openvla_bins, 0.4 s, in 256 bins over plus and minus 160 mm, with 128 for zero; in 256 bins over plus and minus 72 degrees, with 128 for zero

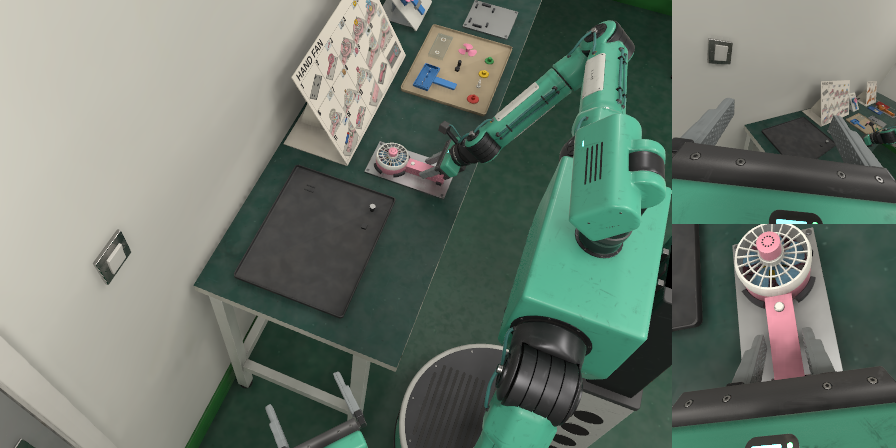R 260 -160 1876, -59 21 78, 39 -77 51, 42. L -49 281 1068, -41 -73 55, 90 -41 13, 110. Base. Camera 1526, 1 -54 -84

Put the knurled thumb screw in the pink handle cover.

127 121 116 128 128 128 97 128 128 128 128 128 128 255 128 128 128
